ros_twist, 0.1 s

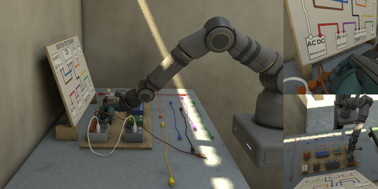R 667 -76 65, 58 32 -75, 49 -87 1, 1, tips 16 29 91, 15 48 92, 6 38 53. Base. Camera 500 1037 470, 1 -97 -26, -100 -1 1

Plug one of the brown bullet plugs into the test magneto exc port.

twist: {linear: {x: 0.001, y: 0.000, z: -0.005}, angular: {x: 0.00, y: 0.00, z: 0.00}}
gripper: {position: 0.000}
thumb: {thumb_x: 0.000, thumb_y: 0.000, thumb_z: 0.000}
index: {index_x: 0.000, index_y: 0.000, index_z: 0.000}
middle: {middle_x: 0.000, middle_y: 0.000, middle_z: 0.000}
cmd_vel: {linear: {x: 0.000, y: 0.000}, angular: {z: 0.00}}
